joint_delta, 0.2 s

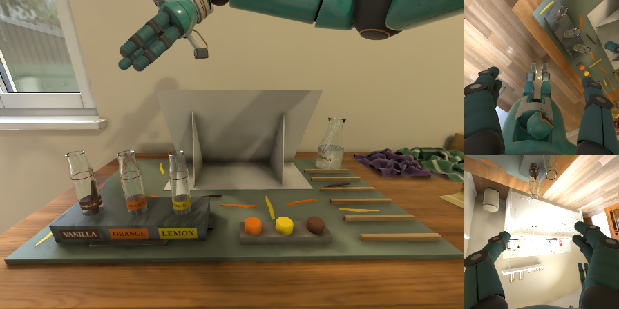R joints 74 70 -45 81 -54 72 37, 551 -202 330, 15 76 -63, -98 20 0, 103, tips 0 -61 146, 12 60 147, -12 59 146. L joints 122 32 -67 71 -69 107 -19, 439 -21 429, 1 0 -100, 0 -100 0, 126, tips 0 75 145, 12 -74 147, -12 -74 147. Torso joints 479. Base. Head -46 21. Camera 173 -67 293, 65 -67 -36, -72 -70 0

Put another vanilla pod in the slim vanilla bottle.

R542526474518462547542501t500500500i500500499m500500500 E501500
